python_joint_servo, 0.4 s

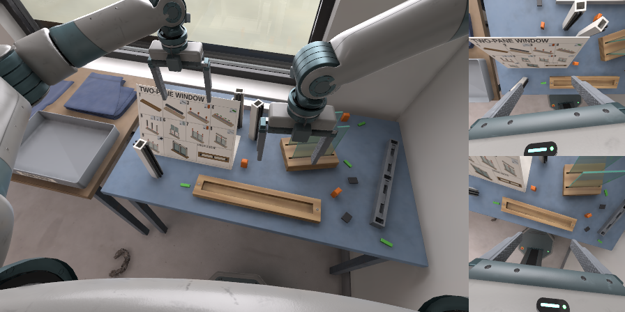R joints 112 24 -124 127 92 -59 96, 460 -96 377, 0 -1 -100, 0 -100 1, 128. L joints 76 34 -74 91 78 -98 55, 659 205 375, 0 -1 -100, 0 -100 1, 128. Torso joints 945. Base. Head 5 57. Camera 130 15 876, 54 4 -84, 8 -100 1
right.servo_j([1.953, 0.427, -2.172, 2.217, 1.605, -1.022, 1.676])
right.gripper.move(0.128)
left.servo_j([1.326, 0.595, -1.293, 1.597, 1.368, -1.710, 0.960])
left.gripper.move(0.128)
torso.move(0.945)
base.move(0.000, 0.000, 0.000)
head.move(0.083, 0.992)

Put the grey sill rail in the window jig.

right.servo_j([1.951, 0.418, -2.169, 2.208, 1.610, -1.023, 1.675])
left.servo_j([1.324, 0.599, -1.293, 1.591, 1.368, -1.707, 0.950])
base.move(-0.001, -0.002, 0.000)
